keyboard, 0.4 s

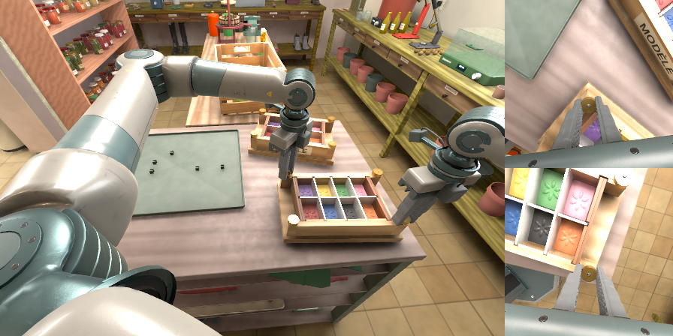R 376 478 303, 0 100 0, 98 0 19, 26. L 100 478 461, 0 100 0, 66 0 75, 24. Base. Head 34 45. Camera 1408, 0 71 71, 100 0 0

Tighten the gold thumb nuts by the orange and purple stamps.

R> e22 x3 L> e22 x4
